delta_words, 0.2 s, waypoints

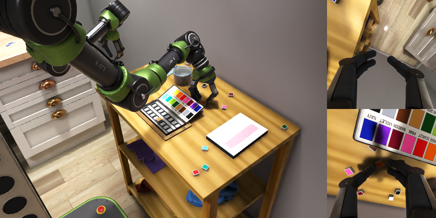R 113 742 929, 0 100 0, -85 0 52, 25, tips 0 -22 145, 12 21 147, -12 20 147. L -277 705 1238, -1 100 0, -85 -1 53, 25, tips 0 22 145, 12 -20 146, -12 -20 146. Base. Camera 771, -4 65 76, 100 6 0

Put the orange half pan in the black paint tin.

R right 3 down 7 close 1t500500500i500500500m500500500 L right 0t500500500i500500500m500500500 B500500500
